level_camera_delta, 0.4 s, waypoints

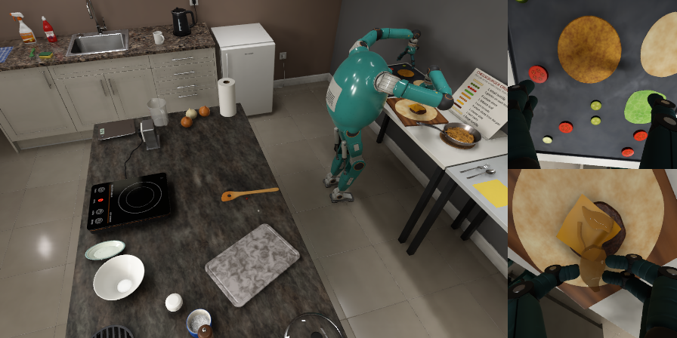R 1142 1196 1917, 0 100 1, 87 1 -49, 28, tips 0 -23 129, 12 23 130, -12 19 131. L 1224 1176 2463, 0 100 0, 37 0 -93, 126, tips 0 84 140, 12 -82 141, -12 -83 142. Base. Camera 2151, 0 69 72, 100 0 0

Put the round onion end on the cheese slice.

R502523512500500500498t500501500i500500500m500498499 L500500500t500500500i500500500m500500500 B500500500
